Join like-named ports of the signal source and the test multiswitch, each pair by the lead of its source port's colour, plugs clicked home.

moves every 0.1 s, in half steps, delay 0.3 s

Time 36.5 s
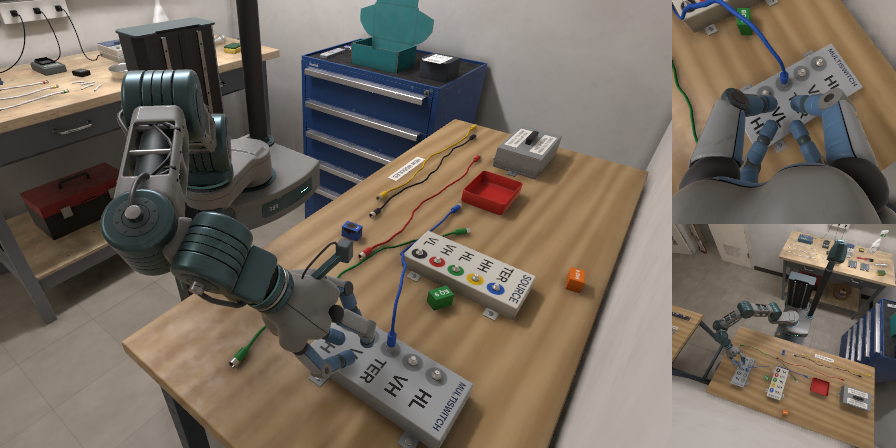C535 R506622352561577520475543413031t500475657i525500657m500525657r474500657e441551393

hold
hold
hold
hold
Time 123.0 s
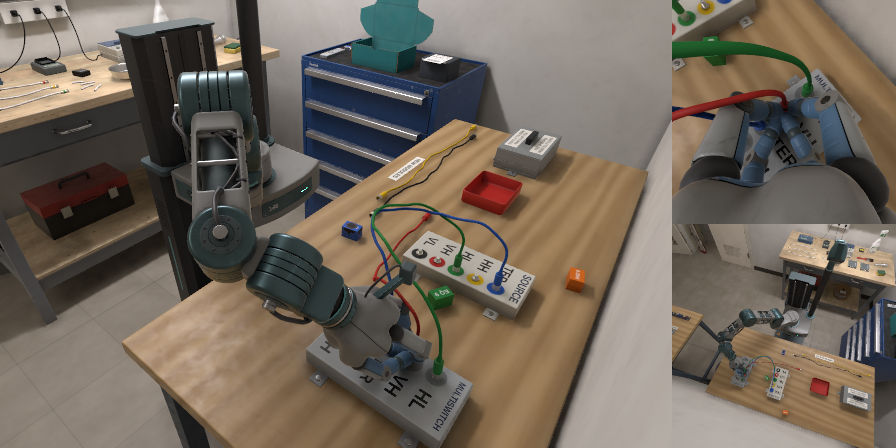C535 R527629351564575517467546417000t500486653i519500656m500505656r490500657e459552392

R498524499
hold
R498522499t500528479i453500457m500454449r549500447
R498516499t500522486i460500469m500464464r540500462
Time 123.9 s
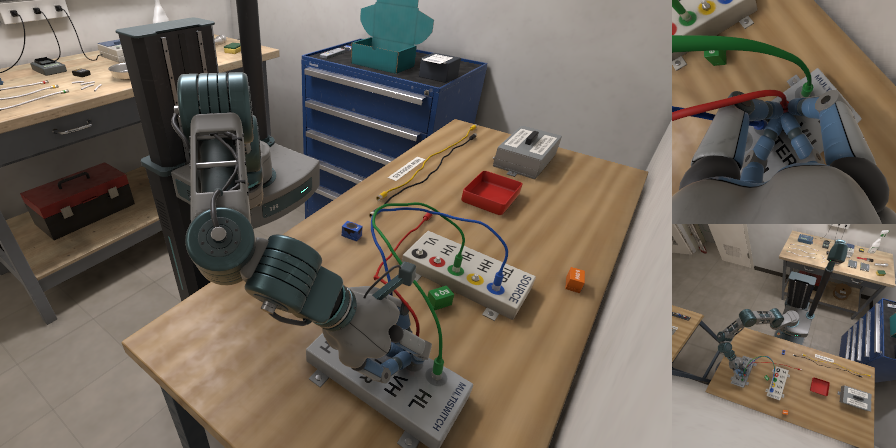C535 R526629351563575518468546418005t500483654i520500656m500507654r487500655e458552392

R456470489t500495501
R470478492t500499500m500501500
R484488496t500503499i499500500
Rt500504499
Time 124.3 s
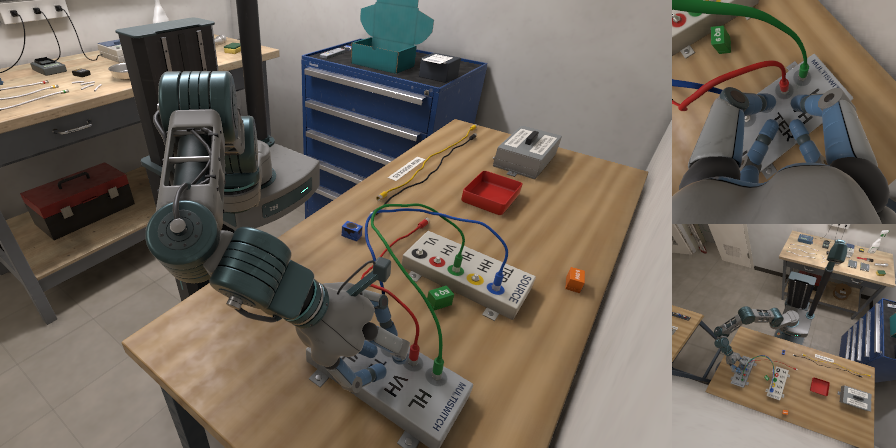C535 R516623348563576517467546418036t500470659i526500658m500525658r475500658e452551392

hold
hold
hold
hold
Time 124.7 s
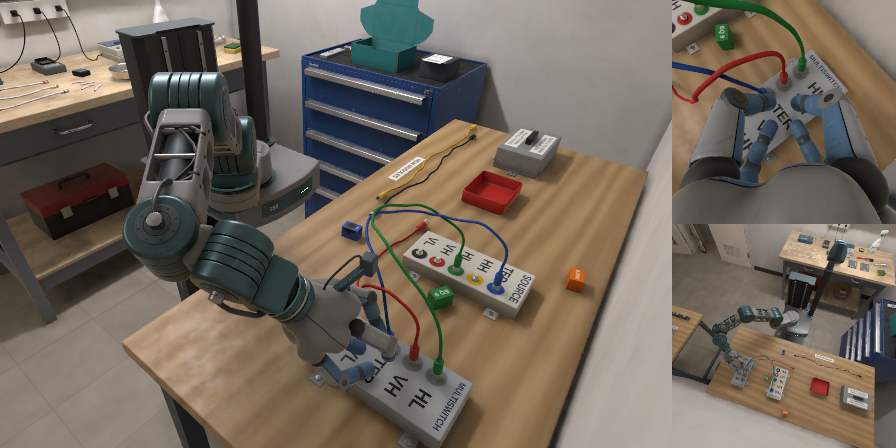C535 R514622348563576517467546418032t500474658i525500658m500526658r474500658e450551391

R502492504
R503478511496498502500
R510448531490494510500
R517422556480488519500
R526402579472482525500
R528398596470472529500
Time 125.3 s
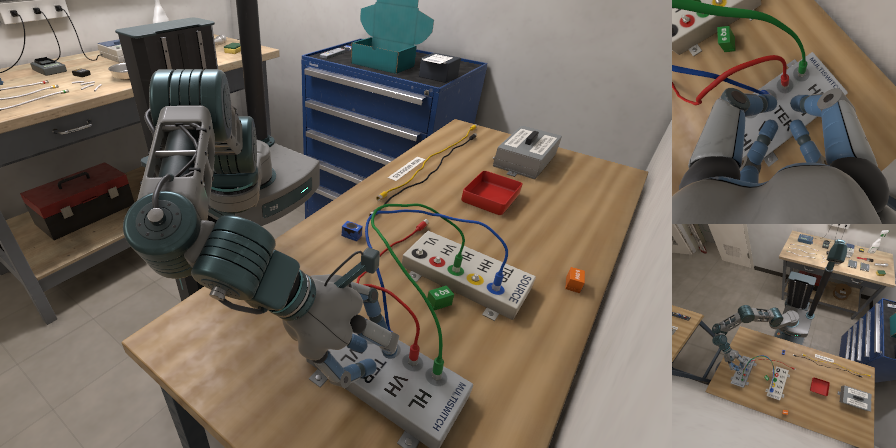C535 R514619349562577517467544416032t500474658i525500658m500526658r474500658e452546395

R530406605469456526500
R531424607472442521500
R529456606475432516500
R529486606478424510500e506484554
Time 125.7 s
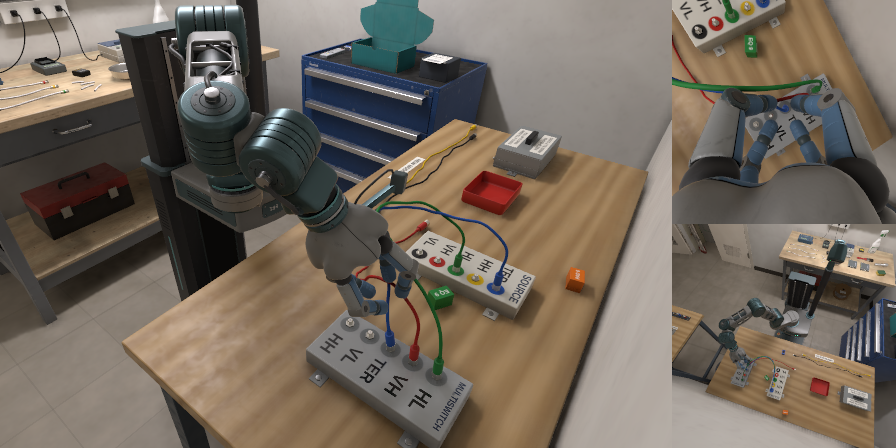C535 R519599366545589509476521405032t500474658i525500658m500526658r474500658e457530419

R529512606480420507500e502486549
R528532605481418505500e500488548
R528554608482416504500
R528572608485416503500
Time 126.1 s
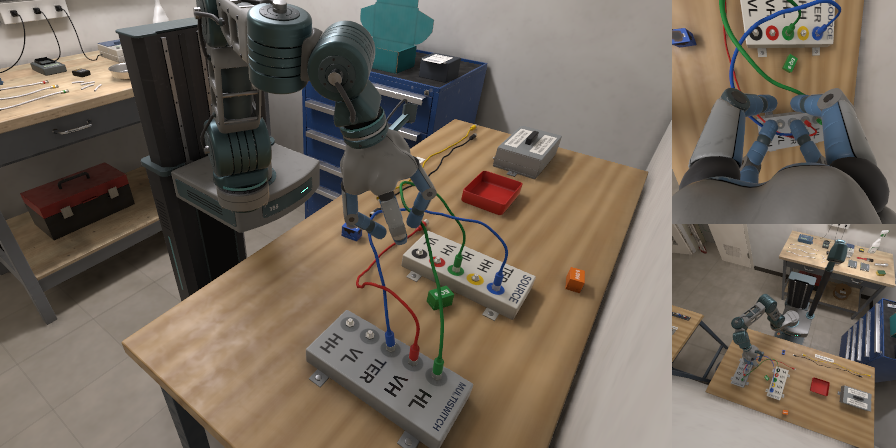C535 R525592388532594510525502403032t500474658i525500658m500526658r474500658e459526432

R527584607485418503500
R528590608485418503500
R526594604484422500500
R524592596486430501500i501500500
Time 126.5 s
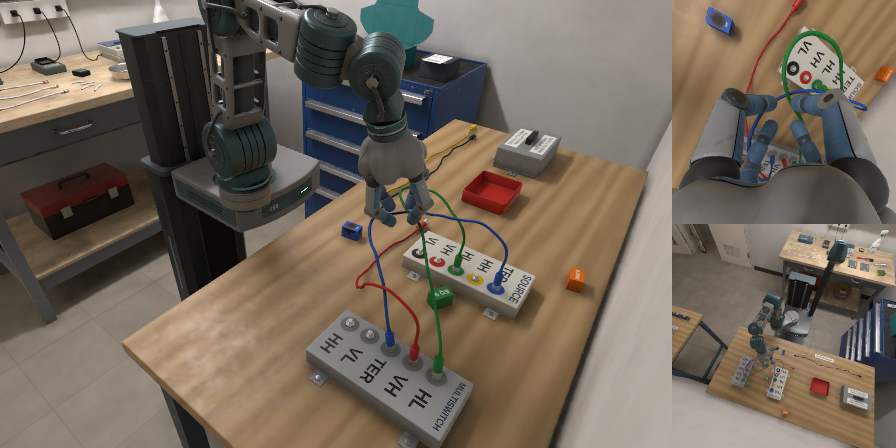C535 R530604411522597515575493434033t500474658i525500658m500526658r474500658e460524440

R518588577488444500500
R513584558493460501500i507500502
R506570542497476501500i513500505r504500498
R502552533502486501500i519500507m500503501r507500498
